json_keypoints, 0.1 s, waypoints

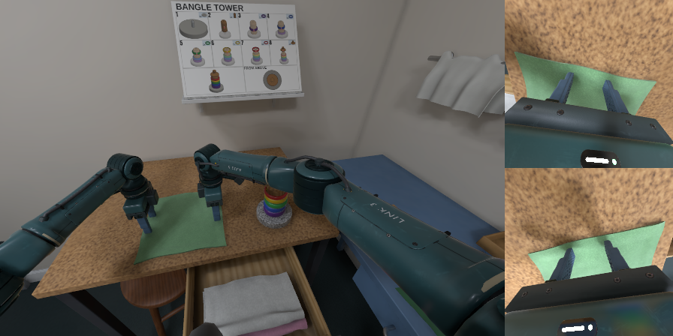R 573 9 823, 0 1 -100, -100 -2 0, 56. L 569 218 822, -2 1 -100, 100 2 -2, 55. Base. Head -12 35. Camera 115 -18 1304, 80 -17 -57, -21 -98 0
{"right": {"points": [573.5, 8.7, 942.9, 611.2, 10.3, 822.8, 535.4, 8.6, 822.9]}, "left": {"points": [571.4, 216.6, 942.0, 606.7, 218.4, 821.3, 531.4, 217.1, 822.8]}, "base": [0.0, 0.0, 0.000], "head": [-0.208, 0.609]}

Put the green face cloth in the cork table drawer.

{"right": {"points": [575.7, 8.5, 932.8, 613.3, 10.1, 812.7, 537.5, 8.4, 812.9]}, "left": {"points": [573.6, 216.3, 933.0, 608.9, 218.2, 812.3, 533.5, 216.9, 813.7]}, "base": [-0.1, -0.7, 0.000], "head": [-0.208, 0.611]}
